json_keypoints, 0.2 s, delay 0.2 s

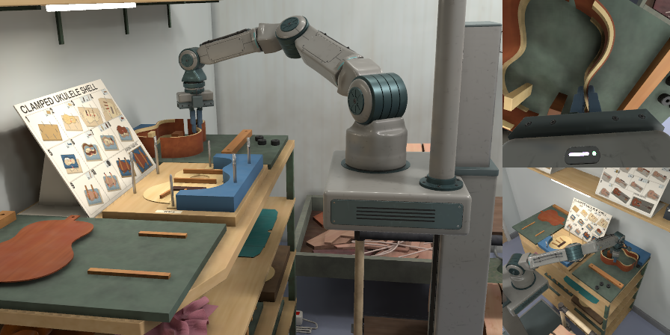R 622 -362 954, 0 0 -100, -88 -47 0, 7. Base. Camera 81 1357 1346, 20 -94 -28, -98 -20 -4
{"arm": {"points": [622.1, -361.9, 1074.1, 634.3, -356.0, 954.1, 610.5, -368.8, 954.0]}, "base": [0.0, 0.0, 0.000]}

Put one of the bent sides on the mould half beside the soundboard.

{"arm": {"points": [620.3, -358.4, 1087.8, 629.4, -354.1, 967.8, 611.8, -363.6, 967.8]}, "base": [-0.1, 0.0, 0.000]}
